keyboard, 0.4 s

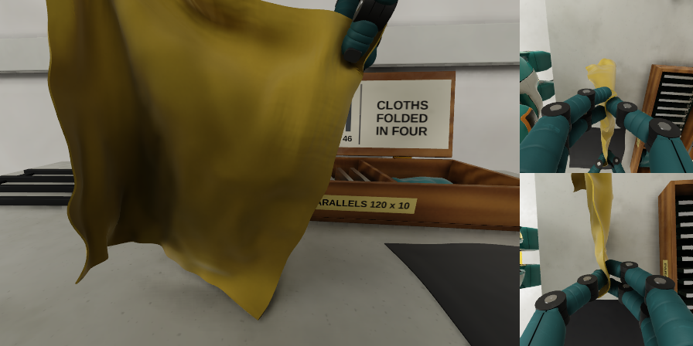R 69 -50 173, -34 94 2, 9 1 100, 0, tips 0 -6 146, 12 5 147, -12 3 148. L -128 -141 179, 1 100 1, 8 -1 100, 0, tips 0 8 146, 12 -3 147, -12 -6 147. Base. Head 5 16. Camera 176, 0 28 96, 100 0 0

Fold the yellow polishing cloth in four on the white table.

R> d5 r23 s11 k1 l8 L> a9 f11 s6
